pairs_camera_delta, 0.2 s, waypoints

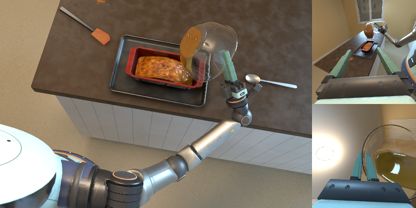R 209 -151 926, -34 -85 -40, -40 -25 88, 10. L -465 -131 838, 93 -19 31, 29 91 -30, 80. Camera 1995, 6 -36 -93

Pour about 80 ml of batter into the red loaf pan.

R: position x=+13 y=+4 z=+5 rotation rx=+2.1 ry=-5.7 rz=+2.3 grip=-10 | L: position x=+0 y=+0 z=+0
